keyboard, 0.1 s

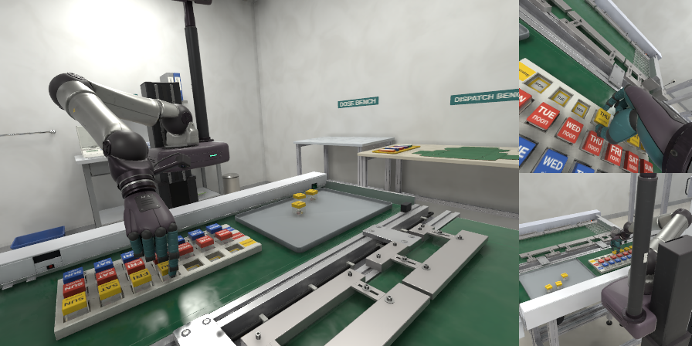R -188 247 430, 0 100 1, 59 0 -81, 18, tips 15 24 124, 15 71 125, 7 45 63, -10 42 56, -22 41 51. Base. Camera 286, -2 21 98, 100 8 0

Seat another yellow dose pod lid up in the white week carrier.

> r1 z4
